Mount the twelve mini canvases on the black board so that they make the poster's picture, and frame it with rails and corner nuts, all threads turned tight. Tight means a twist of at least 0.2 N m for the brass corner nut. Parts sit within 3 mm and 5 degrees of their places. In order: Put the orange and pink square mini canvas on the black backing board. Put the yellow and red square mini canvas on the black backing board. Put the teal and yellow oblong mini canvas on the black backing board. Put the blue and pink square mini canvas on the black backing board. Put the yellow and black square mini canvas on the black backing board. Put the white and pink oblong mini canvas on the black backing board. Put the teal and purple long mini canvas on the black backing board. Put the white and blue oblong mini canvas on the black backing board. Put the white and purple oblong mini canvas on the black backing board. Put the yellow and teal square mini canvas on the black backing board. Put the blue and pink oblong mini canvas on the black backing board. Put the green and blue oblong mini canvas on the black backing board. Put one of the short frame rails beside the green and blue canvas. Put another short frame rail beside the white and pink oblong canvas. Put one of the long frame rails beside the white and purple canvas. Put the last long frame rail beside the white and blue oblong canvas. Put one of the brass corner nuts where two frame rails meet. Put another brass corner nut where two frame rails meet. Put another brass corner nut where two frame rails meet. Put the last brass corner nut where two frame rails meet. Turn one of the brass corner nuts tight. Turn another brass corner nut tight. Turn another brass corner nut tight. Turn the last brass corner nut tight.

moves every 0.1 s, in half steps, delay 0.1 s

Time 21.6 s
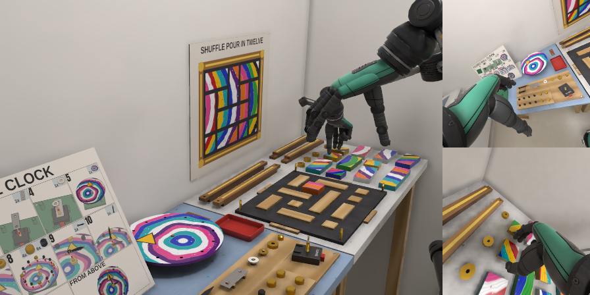C519 R600634653501600500556500583055t514512624i523582626m507581625r490540566l479539560e664555622 L554560445500600500596500472096t515512623i521394624m504394625r487393622l472396602e607563378

R500500498
hold
hold
hold
R500514500502500502500t501499500i500501500m500501500
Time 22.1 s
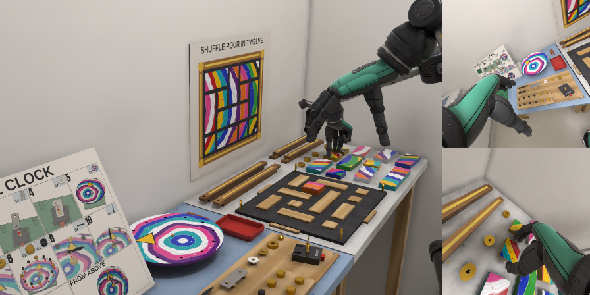C519 R600634653500600500557500582055t514512624i523582626m507581625r490540566l479539560e664556622 L554560445500600500596500472096t515512623i521394624m504394625r487393622l472396602e607563378

R500528500
R500526500
hold
hold
hold
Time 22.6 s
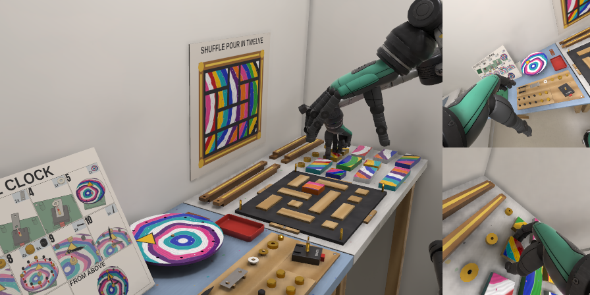C519 R600638653499600501557500582056t515511624i523583626m507582625r490540566l479539560e663557622 L554560445500600500596500472096t515512623i521394624m504394625r487393622l472396602e607563378

hold
R500500500
Rt500505500i500495500m500495500
hold
Rt500505500
Rt500504500i500495500m500495500
Rt500499500i500495500m499500500
Rt499500500i500499500
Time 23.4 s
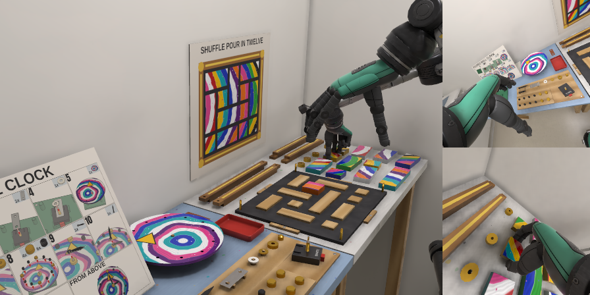C519 R599638653499600501557500582047t515515624i523577626m507577625r490540566l479539560e663557622 L554560445500600500596500472096t515512623i521394624m504394625r487393622l472396602e607563378

Rt500507499i500499499m500499499r500500499l500500499
Rt501514498i500497499m500495499r500500497l500500497
Rt501516498i500494499m500493499l501500497
Rt501514498i500493499r500500497
R500482498500498500500t501514498i499491499m500492498r500500497l501501497
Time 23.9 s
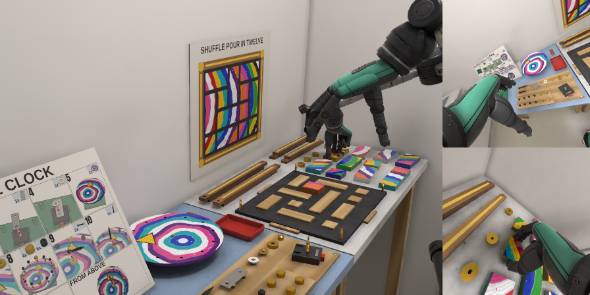C519 R599638653499600501557500582045t515517624i524577625m506577625r491540563l479539557e663557622 L554560445500600500596500472096t515512623i521394624m504394625r487393622l472396602e607563378

R498452494500496500500
R494438471500480500500r499500497
R487448435500456500500i499492499r499500497l500500498
R478468402498434500500
R475486388498424500500r500501497l500500498
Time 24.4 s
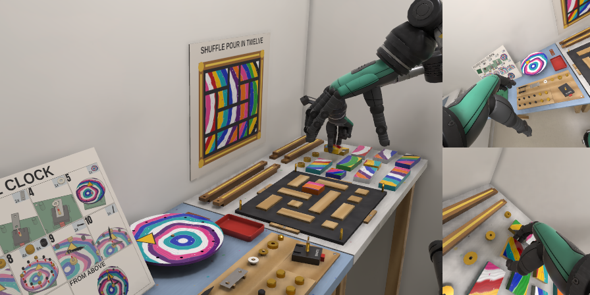C519 R598627644499600501538500593045t515516624i523577625m506577625r490540559l479540554e671555622 L554560445500600500596500472096t515512623i521394624m504394625r487393622l472396602e607563378

R473496386498420500500
R473500386498420500500
R473500384498422500500r500501499l500501499
R475500384498422500500e504494502
R475500384498420500500
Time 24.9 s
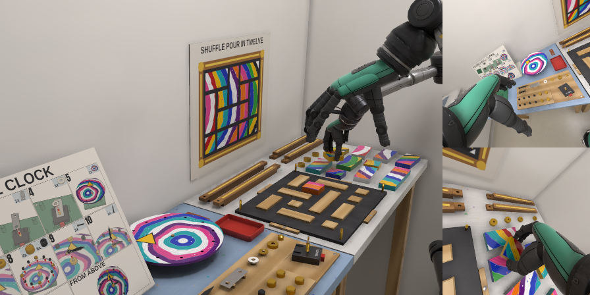C519 R591627615500600500470500595045t515516624i523577625m506577625r490541557l479540552e675556622 L554560445500600500596500472096t515512623i521394624m504394625r487393622l472396602e607563378

R473500384498420502500t502514498r499502499l500501499
R475502384498420500500
R473500386498420500500
R473500386498420500500
R473500384498420502500e458488499
